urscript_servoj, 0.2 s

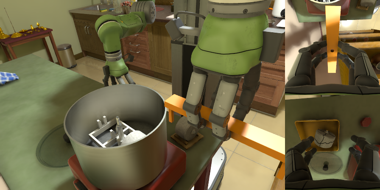R joints -16 -50 76 73 138 122 69, 355 -121 120, 0 0 -100, 9 100 0, 96, tips 18 -56 147, 18 56 147, -18 56 146, -18 -56 147. L joints 15 16 82 16 119 150 96, 566 330 338, 0 0 -100, -99 13 0, 21, tips 18 18 145, 18 -19 146, -18 -19 146, -18 18 146. Torso joints 820. Base. Camera 801 392 535, -63 -56 -54, -61 78 -10
servoj([-0.2739, -0.8770, 1.3227, 1.2751, 2.4080, 2.1261, 1.2012]) # right
rq_move(60) # right
set_thumb([0.018, -0.056, 0.147]) # right
set_index([0.018, 0.056, 0.147]) # right
set_middle([-0.018, 0.056, 0.146]) # right
set_ring([-0.018, -0.056, 0.147]) # right
servoj([0.2664, 0.2769, 1.4280, 0.2737, 2.0690, 2.6096, 1.6768]) # left
rq_move(212) # left
set_thumb([0.018, 0.018, 0.145]) # left
set_index([0.018, -0.019, 0.146]) # left
set_middle([-0.018, -0.019, 0.146]) # left
set_ring([-0.018, 0.018, 0.146]) # left
set_torso([0.820])
set_base([0.000, 0.000, 0.0000])

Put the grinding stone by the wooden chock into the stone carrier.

servoj([-0.3815, -0.8624, 1.3479, 1.2318, 2.4099, 2.1220, 1.1556]) # right
set_index([0.018, 0.057, 0.146]) # right
servoj([0.2666, 0.2676, 1.4096, 0.3052, 2.0623, 2.6180, 1.6697]) # left
rq_move(242) # left
set_thumb([0.018, -0.007, 0.133]) # left
set_index([0.018, 0.018, 0.125]) # left
set_middle([-0.018, 0.018, 0.125]) # left
set_ring([-0.018, -0.019, 0.125]) # left
set_torso([0.824])
set_base([0.000, 0.000, -0.0002])
